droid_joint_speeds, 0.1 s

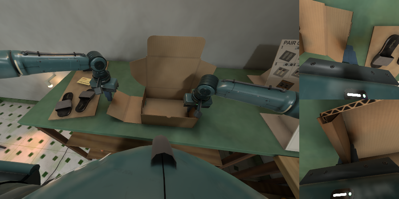R joints 75 44 -91 107 65 -78 66, 467 -176 26, 21 -1 -98, 1 100 -1, 9. L joints 98 48 -111 99 92 -75 48, 471 247 68, 0 3 -100, 2 100 3, 0. Torso joints 412. Base. Head 5 48. Camera 106 7 488, 67 6 -74, 9 -100 0

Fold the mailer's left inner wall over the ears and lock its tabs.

[0.00, 0.00, 0.00, 0.00, 0.00, 0.00, 0.00, 0.94, -0.39, 0.00, -0.08, -0.19, -0.25, 0.34, -0.10, 1.00, 0.001, 0.000, 0.000, 0.00, 0.00, 0.00]
